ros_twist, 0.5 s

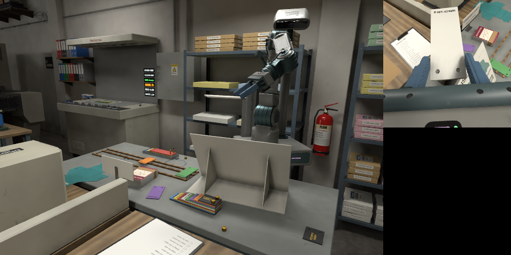R 395 -239 448, 9 -82 -56, -99 -10 0, 57. Base. Camera 1346 -495 539, -97 7 -23, 7 100 1

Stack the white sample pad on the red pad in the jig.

twist: {linear: {x: -0.187, y: -0.194, z: -0.029}, angular: {x: -0.07, y: 0.01, z: -0.36}}
gripper: {position: 0.045}
cmd_vel: {linear: {x: 0.000, y: 0.000}, angular: {z: 0.000}}
